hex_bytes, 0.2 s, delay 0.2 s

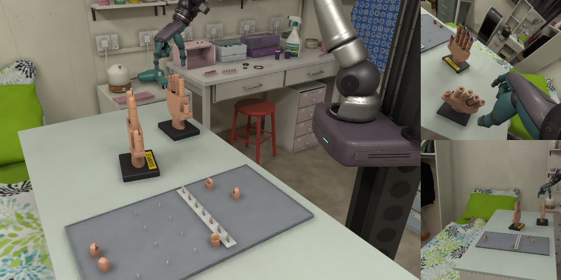R -134 298 1113, 1 100 -7, -85 -2 -53, 55, tips 15 -2 124, 15 93 125, 6 44 74, -10 40 66, -21 39 59. Base. Camera 528, 0 46 89, 100 0 0

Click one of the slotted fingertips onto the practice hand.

9E199675E7FF733750B0A80D8607838087A97B4800800800800800800800800800800800800
